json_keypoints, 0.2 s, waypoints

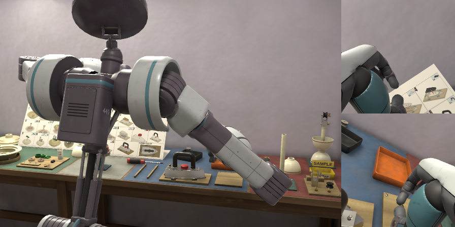R 664 -234 101, 13 -2 -99, 97 -20 13, 0, tips 24 45 133, 27 70 135, 9 54 86. L 849 246 343, 37 2 -93, -93 -4 -37, 5, tips 25 -40 134, 26 -77 136, 9 -54 92. Base. Camera -988 -625 677, 92 35 -20, 35 -93 0
{"right": {"points": [648.6, -232.1, 219.5, 654.4, -232.2, 99.2, 673.8, -236.1, 101.8], "thumb": [23.9, 44.7, 133.2], "index": [27.1, 70.0, 135.3], "middle": [8.9, 54.0, 86.0]}, "left": {"points": [804.8, 244.0, 455.1, 836.8, 245.4, 338.8, 860.5, 246.4, 348.1], "thumb": [24.6, -39.8, 133.5], "index": [26.5, -76.9, 135.8], "middle": [8.7, -54.3, 92.4]}, "base": [0.0, 0.0, 0.000]}

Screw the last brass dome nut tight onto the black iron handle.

{"right": {"points": [640.5, -194.2, 216.0, 640.6, -193.8, 95.5, 661.2, -194.8, 97.3], "thumb": [24.1, 47.0, 132.4], "index": [27.4, 68.6, 134.7], "middle": [8.8, 53.6, 86.0]}, "left": {"points": [805.0, 244.1, 455.5, 836.9, 245.4, 339.2, 860.3, 246.4, 348.3], "thumb": [25.6, -38.8, 134.0], "index": [26.5, -76.7, 135.7], "middle": [8.7, -54.4, 91.8]}, "base": [-0.2, 0.0, 0.000]}
